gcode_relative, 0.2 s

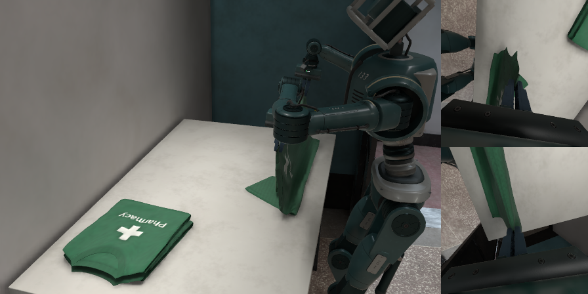R 309 -516 1042, 12 -1 -99, 99 -7 13, 4. L 362 97 1042, 12 -1 -99, 99 -8 12, 5. Base. Camera 256 1462 1658, 20 -89 -41, -98 -21 -1

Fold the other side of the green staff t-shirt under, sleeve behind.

T1 G91 G1 X-19.7 Y1.1 Z6.3 A0.3 B-0.7 C0.0 S0.0
T2 G91 G1 X-18.7 Y2.2 Z5.8 A0.1 B-0.7 C0.0 S7.0
